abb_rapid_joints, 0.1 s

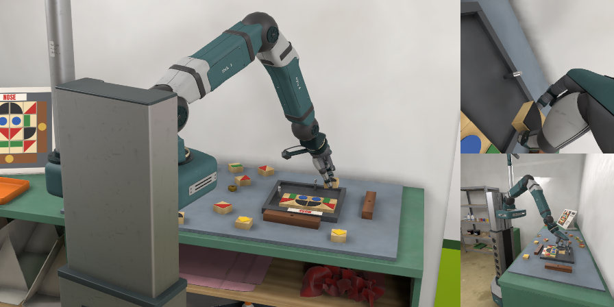R joints 14 59 90 -13 -36, 695 -160 80, 10 -39 -92, 97 25 0, 22, tips 15 22 124, 15 72 126, 7 45 63. Torso joints 760. Base. Camera -1081 -833 821, 82 47 -33, 51 -86 2
MoveAbsJ [13.5,59.2,90.5,-12.8,-36.1], vmax, fine, tool0;
g_MoveTo 21.7;
Set_thumb [15.2,21.8,124.4];
Set_index [15.1,71.8,125.6];
Set_middle [6.6,45.1,63.4];
Set_torso [759.6];
Set_base [0.0,0.0,0.0];

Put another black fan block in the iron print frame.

MoveAbsJ [13.5,59.9,90.3,-13.3,-36.1], vmax, fine, tool0;
g_MoveTo 6.3;
Set_thumb [16.1,33.2,122.3];
Set_index [16.2,60.9,123.5];
Set_middle [6.7,45.2,63.3];
Set_base [0.1,0.0,0.0];
